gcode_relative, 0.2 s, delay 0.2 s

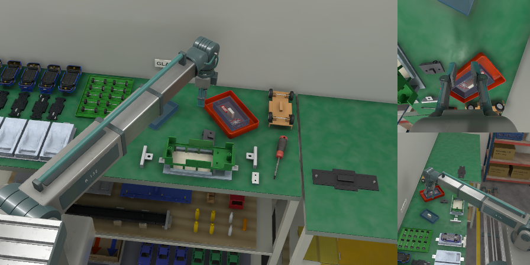R 722 -383 89, 0 -1 -100, 100 -9 0, 30. Base. Camera -562 -425 1337, 67 2 -74, 9 -99 5

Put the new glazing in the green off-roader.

G91 G1 X-6.1 Y45.4 Z2.9 A-0.5 B-0.1 C19.2 S29.5
